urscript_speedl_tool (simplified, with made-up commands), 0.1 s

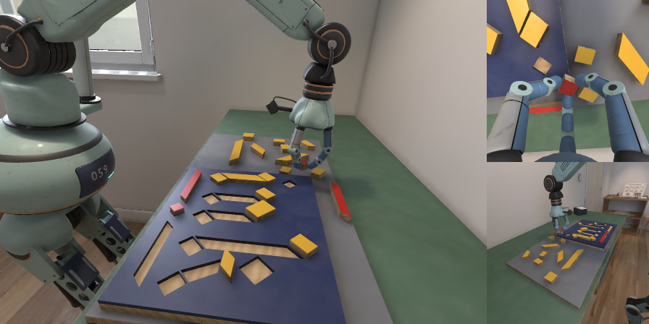R 144 254 549, -7 100 1, 70 5 71, 24, tips 0 -18 146, 18 10 147, -18 10 147. Base. Camera 324, 1 43 90, 100 -2 0

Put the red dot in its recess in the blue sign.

speedl(in_tool([-0.021, -0.127, 0.033, 0.06, 0.07, 0.38]), a=5)
rq_move(240)
set_thumb([0.000, 0.000, 0.000])
set_index([0.000, 0.000, 0.000])
set_middle([0.000, 0.000, 0.000])
set_base([0.000, 0.000, 0.00])
